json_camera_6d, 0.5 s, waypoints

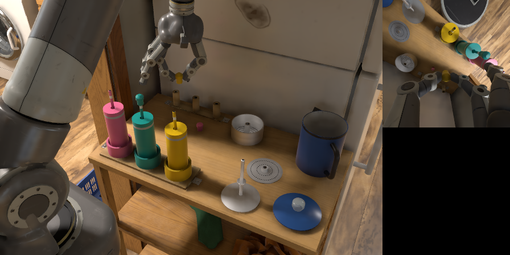R -33 -145 1059, -6 78 62, -100 -1 -8, 15, tips 0 -21 175, 30 95 176, 0 17 178, -30 95 176. Base. Camera 823, -3 -78 -62
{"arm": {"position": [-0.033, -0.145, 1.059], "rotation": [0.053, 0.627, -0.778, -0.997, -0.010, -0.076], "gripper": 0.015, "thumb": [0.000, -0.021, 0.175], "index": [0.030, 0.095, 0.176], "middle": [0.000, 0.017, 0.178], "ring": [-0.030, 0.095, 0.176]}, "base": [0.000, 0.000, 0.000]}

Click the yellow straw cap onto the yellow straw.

{"arm": {"position": [-0.045, -0.092, 0.978], "rotation": [0.125, 0.614, -0.779, -0.991, 0.033, -0.133], "gripper": 0.000, "thumb": [0.000, 0.005, 0.163], "index": [0.030, 0.094, 0.176], "middle": [0.000, -0.022, 0.155], "ring": [-0.030, 0.095, 0.177]}, "base": [0.000, 0.000, 0.000]}
